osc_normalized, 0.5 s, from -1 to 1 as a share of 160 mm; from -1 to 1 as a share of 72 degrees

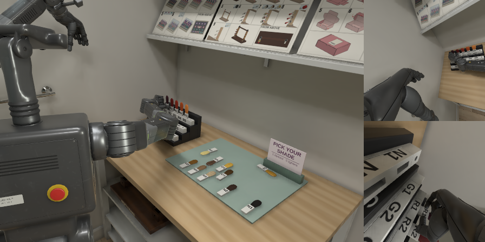R 734 -571 131, 25 -95 -20, 96 27 -6, 10, tips 18 30 106, 18 64 108, 7 45 63, -10 43 56, -22 42 51. L 512 -123 508, 7 -4 -100, -86 50 -8, 96, tips 15 12 123, 21 -106 124, 4 -106 125, -13 -107 122, -28 -104 102. Base. Camera -660 -179 650, 87 -30 -39, -31 -95 3

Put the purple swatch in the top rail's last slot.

[-0.010, 0.011, -0.012, 0.010, -0.001, -0.003, 0.70, -0.004, -0.064, 0.021, -0.006, 0.054, 0.017, 0.000, 0.000, 0.000, 0.000, 0.000, 0.000, 0.000, 0.000, 0.000, 0.000, 0.000, 0.000, 0.000, 0.000, 0.000, -1.00, 0.000, 0.000, 0.000, 0.000, 0.000, 0.000, 0.000, 0.000, 0.000, 0.000, 0.000, 0.000, 0.000, 0.000, 0.000, 0.000, 0.000, 0.000]
